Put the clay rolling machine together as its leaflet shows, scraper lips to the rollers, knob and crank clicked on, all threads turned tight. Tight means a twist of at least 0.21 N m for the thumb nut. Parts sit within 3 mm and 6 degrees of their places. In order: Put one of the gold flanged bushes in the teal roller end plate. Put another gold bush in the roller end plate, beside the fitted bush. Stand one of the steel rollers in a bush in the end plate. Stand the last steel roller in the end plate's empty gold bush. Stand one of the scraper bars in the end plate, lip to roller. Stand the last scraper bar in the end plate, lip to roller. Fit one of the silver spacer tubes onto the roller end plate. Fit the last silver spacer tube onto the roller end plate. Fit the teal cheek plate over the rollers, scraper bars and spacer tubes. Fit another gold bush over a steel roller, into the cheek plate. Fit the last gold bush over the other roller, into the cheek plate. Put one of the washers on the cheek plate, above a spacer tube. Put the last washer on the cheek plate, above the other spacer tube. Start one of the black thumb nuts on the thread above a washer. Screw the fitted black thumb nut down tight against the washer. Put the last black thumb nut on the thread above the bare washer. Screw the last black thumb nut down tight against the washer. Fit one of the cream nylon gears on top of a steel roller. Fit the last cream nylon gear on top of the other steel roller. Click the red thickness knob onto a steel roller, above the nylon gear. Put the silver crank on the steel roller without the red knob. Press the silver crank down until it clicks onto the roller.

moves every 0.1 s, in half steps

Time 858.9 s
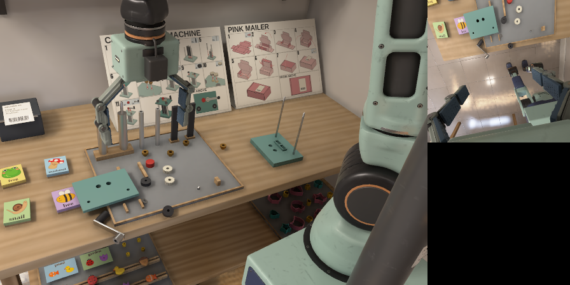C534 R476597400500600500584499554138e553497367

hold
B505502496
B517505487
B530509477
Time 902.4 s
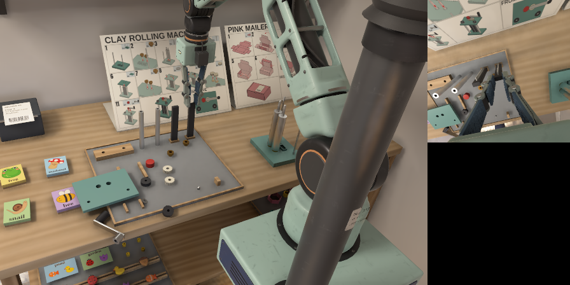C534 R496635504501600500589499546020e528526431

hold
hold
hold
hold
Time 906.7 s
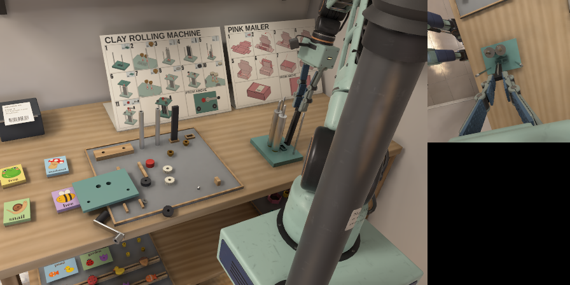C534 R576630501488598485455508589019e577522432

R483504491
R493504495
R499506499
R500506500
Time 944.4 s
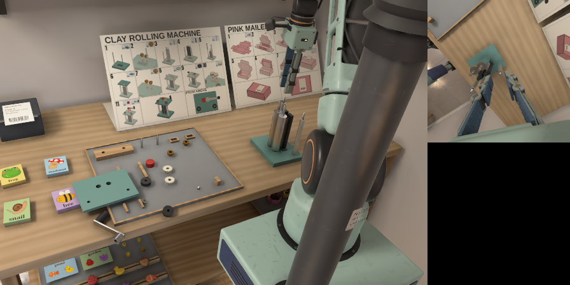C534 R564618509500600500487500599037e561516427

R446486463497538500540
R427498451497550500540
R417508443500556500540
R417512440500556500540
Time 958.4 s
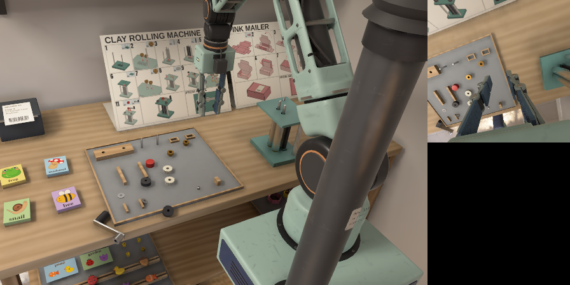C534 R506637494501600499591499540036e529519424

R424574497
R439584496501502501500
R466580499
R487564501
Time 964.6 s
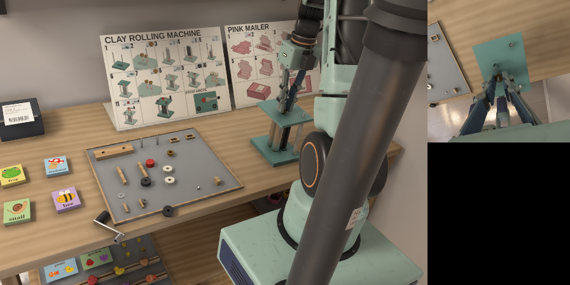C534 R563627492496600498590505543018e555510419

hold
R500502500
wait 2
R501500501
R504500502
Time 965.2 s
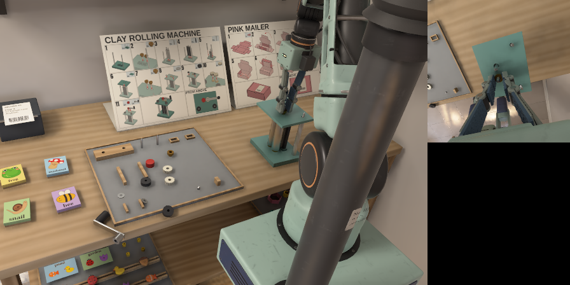C534 R563627492496600497590505543018e555510419

R504500502
R504502502
R504502502
R504500502
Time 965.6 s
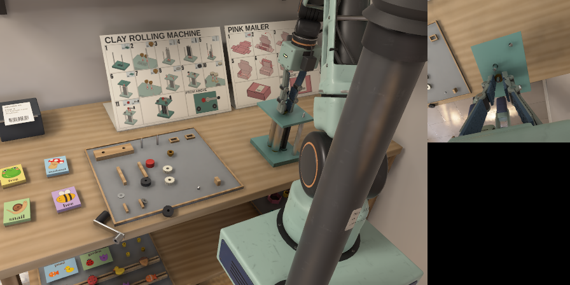C534 R564627492496600497590505543018e555510420

hold
hold
R500502500503500497500
R497502500503500494500
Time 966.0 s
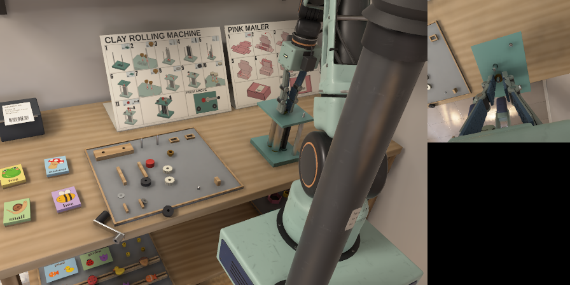C534 R564627492496600498590504543018e555510419

R497504500502500493500
R496506498502500493500
hold
hold
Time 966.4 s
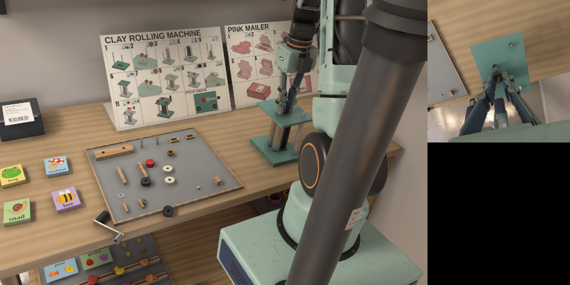C534 R563628492501600499590500543018e553510419

R500500500
hold
R500500500500500500510
R500500500500500500508
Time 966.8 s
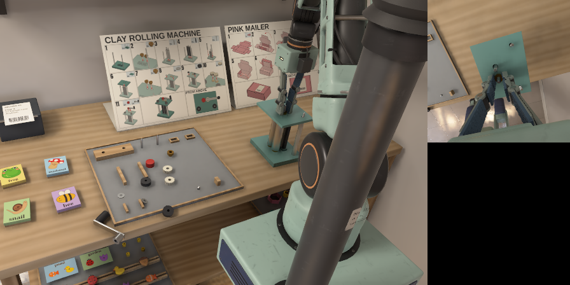C534 R563628492501600499590500543021e553510419

hold
hold
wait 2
R500474500
R497448500500500500510
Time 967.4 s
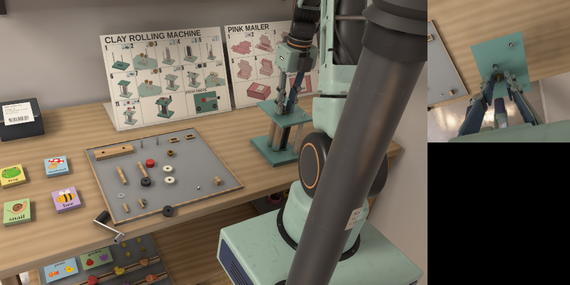C534 R563626492501600499590500543026e553509418

R483446497
R465466492
R435488489500502500500
R409506484
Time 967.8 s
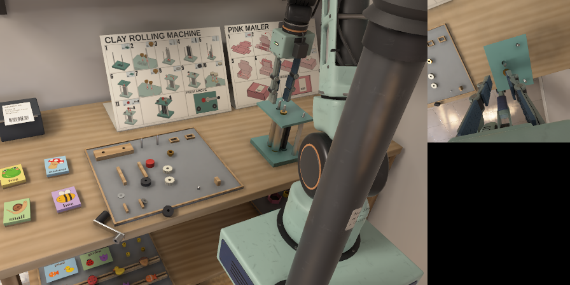C534 R555618490500600500590500543036e551506413

R396518482
R393526482
R396532482499502501500
R396536482
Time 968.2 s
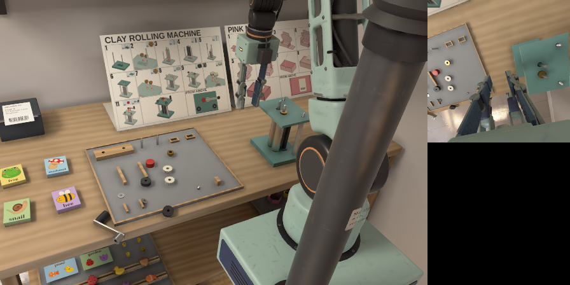C534 R532623487501600500591499542036e543507412

R397540483500502500500
R400542484
R403546484501502501500
R403550484
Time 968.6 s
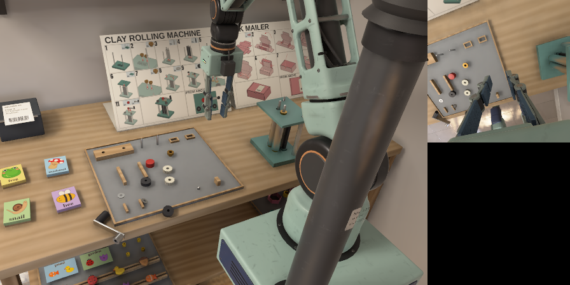C534 R511633483501600500591499541036e533511415

R406554484
R409558484500502500500
R416566486e440542518
R423572487e443546518
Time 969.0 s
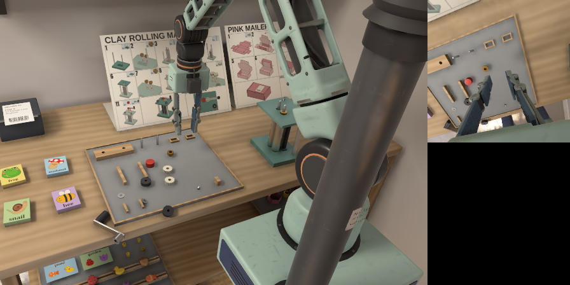C534 R491646480502600500592499540036e521519420

R445570491e455542520
R468560495500502503500e471534519
R487536498
R497512500
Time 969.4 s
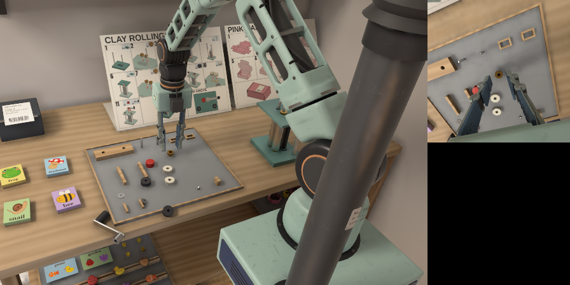C534 R482658479501600499592499539036e514527423

hold
hold
hold
R500510500
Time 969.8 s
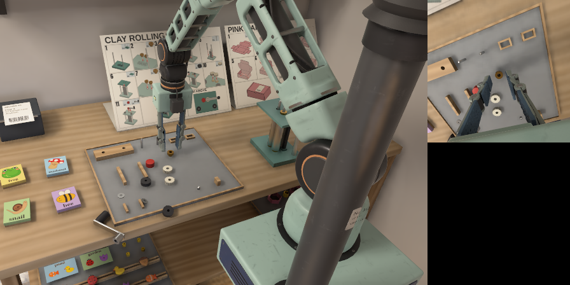C534 R482658479501600500592500539036e514527423

R501518501
R501522501
R500520500
R500514500
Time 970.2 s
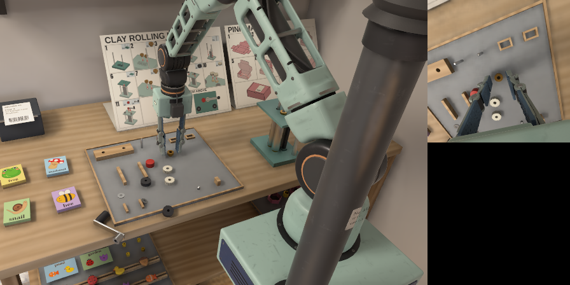C534 R483662479501600500592500539036e513529425

hold
hold
R500498500500500500464
hold
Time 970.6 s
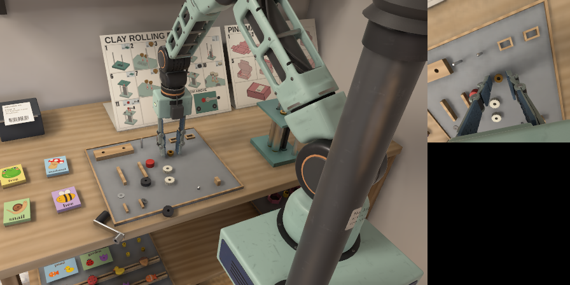C534 R483663479501600500592500539033e513530425

hold
hold
hold
hold
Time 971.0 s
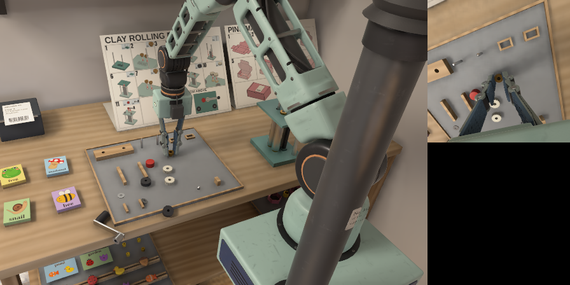C534 R483663479501600500592500539018e513530425

hold
hold
R503474500
R511444503
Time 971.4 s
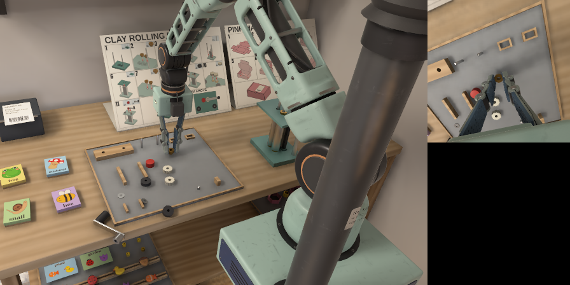C534 R483659479500600500592500539018e513528424

R534424507500498500500
R555420515
R569424521
R578430523499498499500
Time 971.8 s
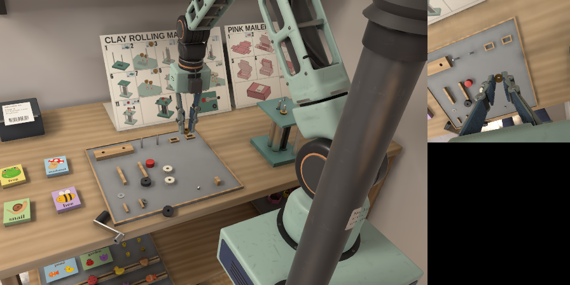C534 R495643482500600500592500540018e523518420

R583436524
R585438524499498499500
R587444523
R590448526500498500500
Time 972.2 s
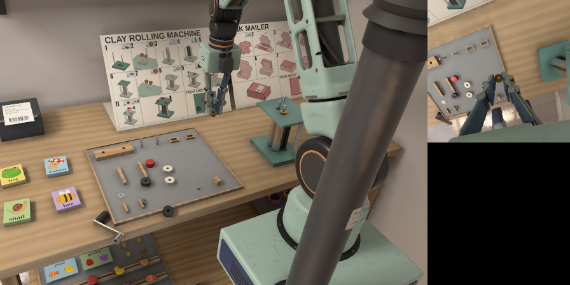C534 R514629487500600500591500541018e534512417

R591452527
R592452526499498499500
R594456528
R594458528
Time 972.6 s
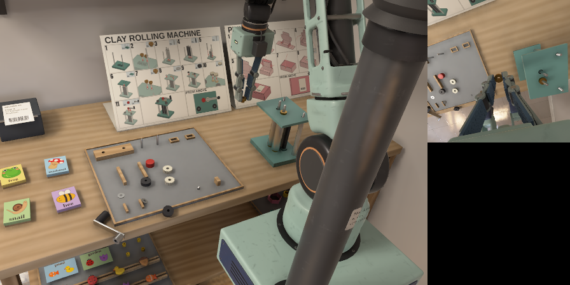C534 R532620492500600499591500542018e543509415

R597464528500498500500
R597468528
R590482526
R576496523
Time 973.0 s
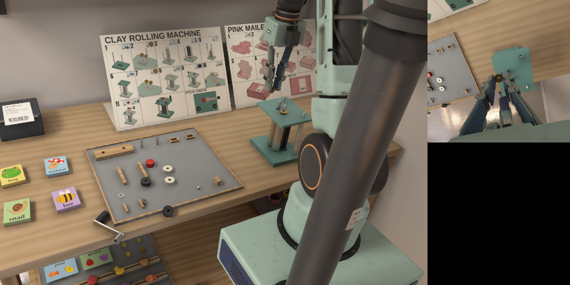C534 R555614499500600499590501543018e550509417

R548516516
R520530506501498499500
R504524502
R500510500
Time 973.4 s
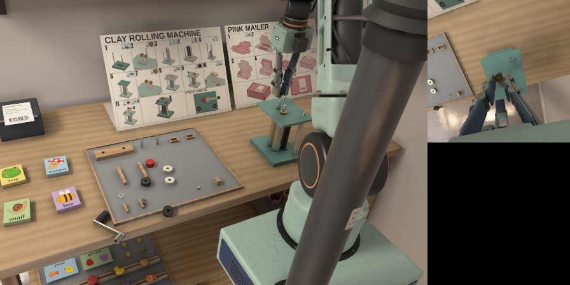C534 R559618500500600499590500544018e552511420

hold
hold
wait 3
R505500493
R508502488
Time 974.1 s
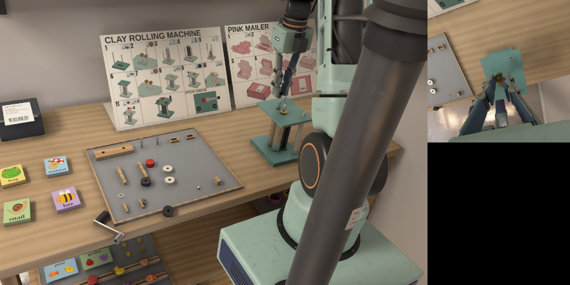C534 R559618499501600499590500544018e552510420

R506502489
R503502494
R501504499
R500506500
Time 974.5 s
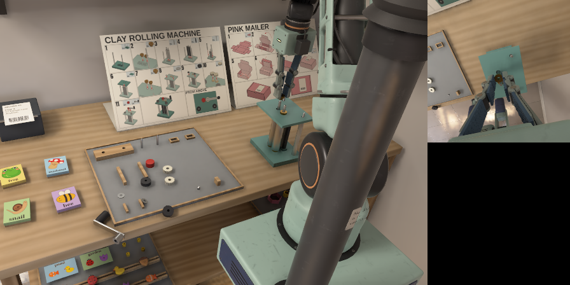C534 R560619498500600499590500544018e552510419

R500510500
R499514501
R500520500
R499522499
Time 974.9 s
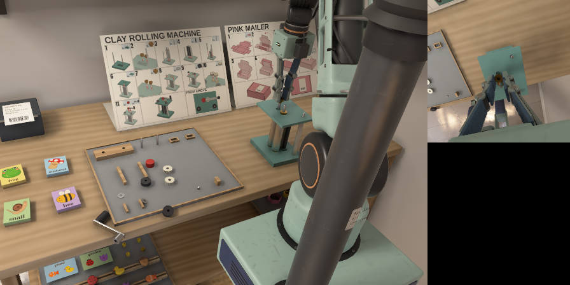C534 R560622498501600499590500544018e552511421

R499522499497500506500
R497520500495500510500
R500516500
R500510500
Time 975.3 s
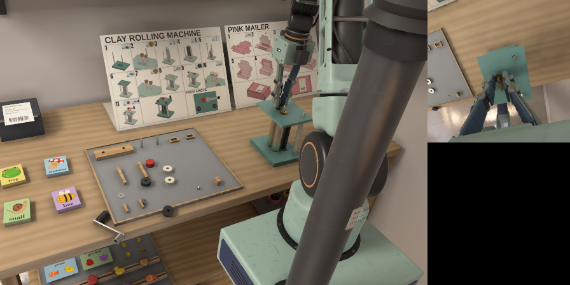C534 R560626498496600497590505544018e554513423

R499504499
hold
hold
R501502501
R504502502
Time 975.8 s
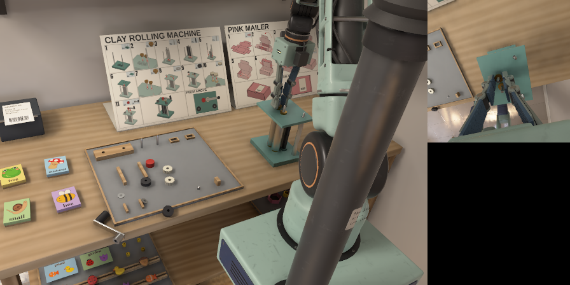C534 R560627498496600497590505544018e554513424

R504500502
R504500502
R504500502
R504502502
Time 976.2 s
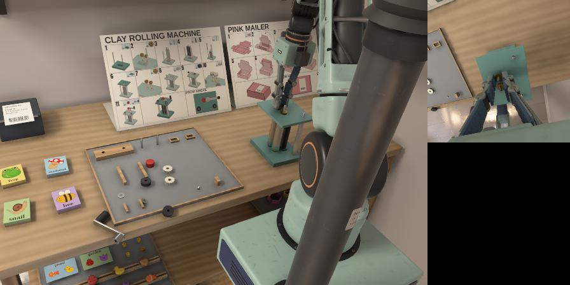C534 R561627498496600497590505544018e554513424

hold
hold
R500502500503500497500
R499502499503500494500
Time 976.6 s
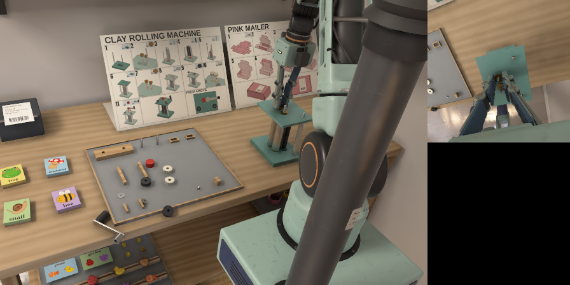C534 R561627498496600498590504544018e554513424

R497504500502500493500
R496506498502500493500
hold
hold
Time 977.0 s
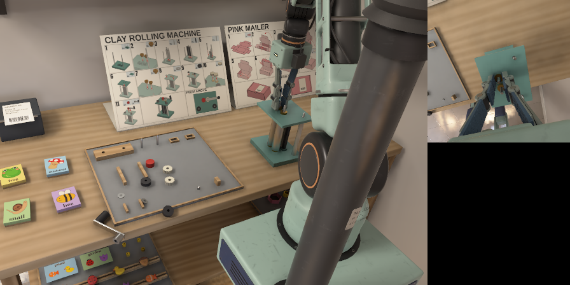C534 R560628498501600499590499544018e552512423

hold
hold
R499500501500500500510
R499502501500500500508
